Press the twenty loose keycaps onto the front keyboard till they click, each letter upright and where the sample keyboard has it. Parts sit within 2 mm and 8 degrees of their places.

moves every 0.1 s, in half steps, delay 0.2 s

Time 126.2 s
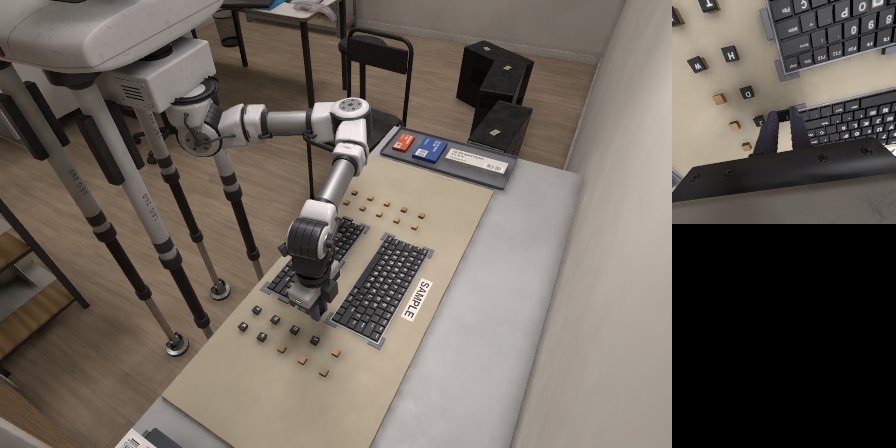C545 R476695371500600500554500584016e498632457

R488506619
R489514616503498501500
R490520603503498501500e472514605
R492522570e478514571
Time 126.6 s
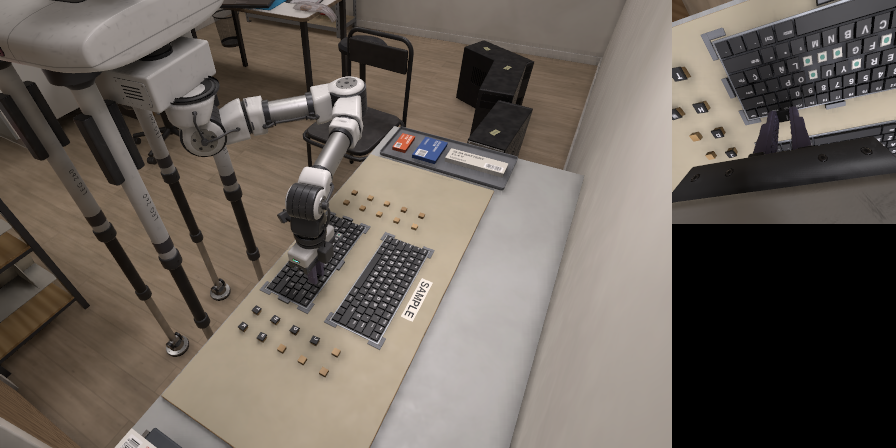C545 R474695396501600499553501585016e497631482

R497518536
R501512512
hold
hold
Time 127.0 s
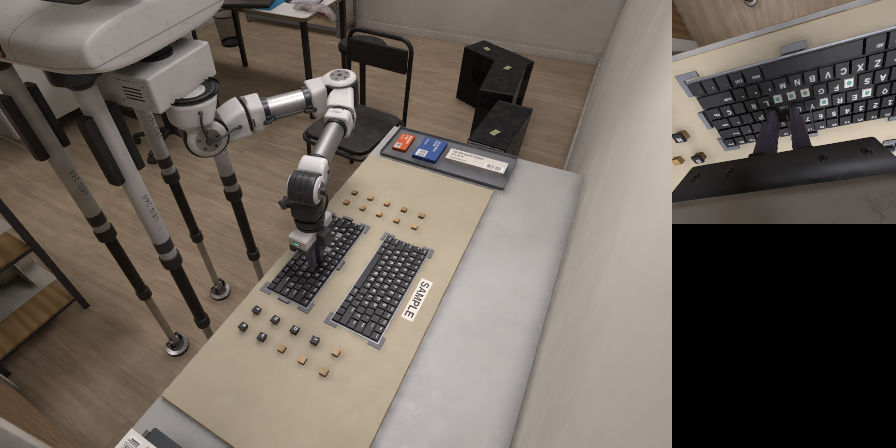C545 R473699408500600500552500585016e492633497

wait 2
R499504498500498500500
R499508498
R499510498
R500508500
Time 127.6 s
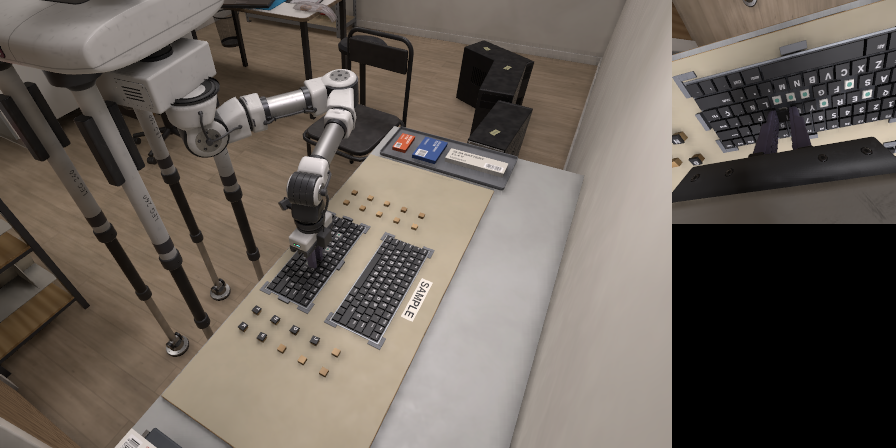C545 R473700408500600500551500586016e492634497

hold
R500502500500500500505
hold
hold
hold
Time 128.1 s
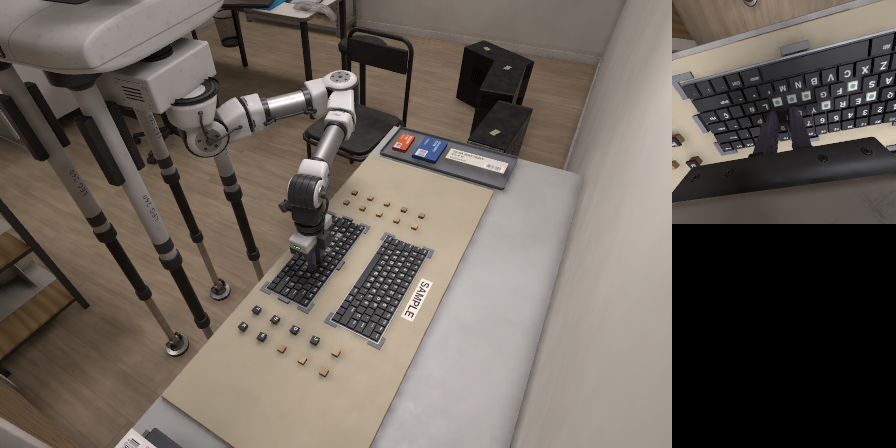C545 R473702408500600500551500586016e493634497

hold
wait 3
R494490506507500514500
R488482511514500524478
R490484507512500521500
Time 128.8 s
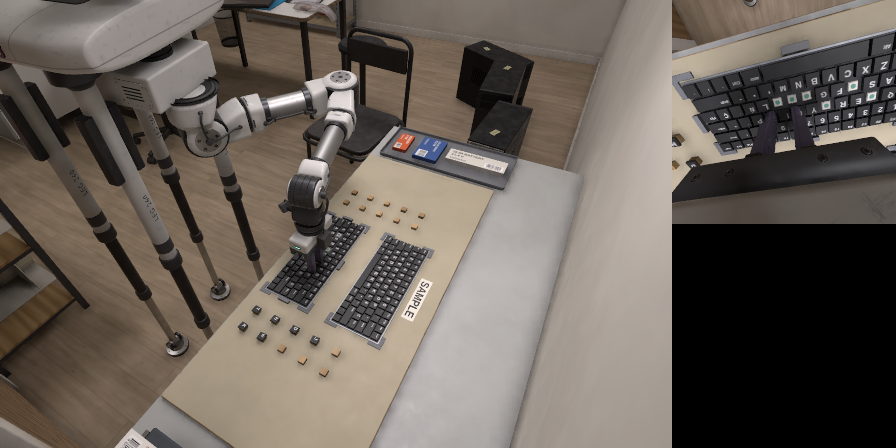C545 R473702408500600500551500586021e493634497

hold
hold
hold
hold
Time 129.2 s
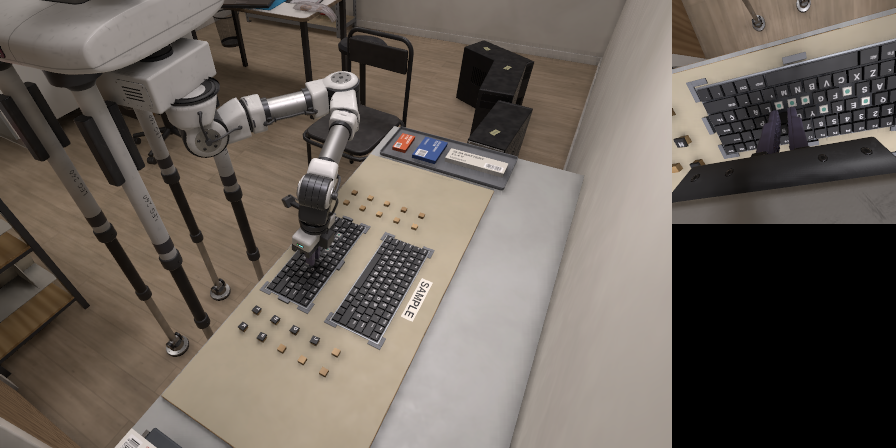C545 R471699409488599507551500586012e493634496

R500502500501500502500
R500506500504500507500
R500514500508500512500
R500522500
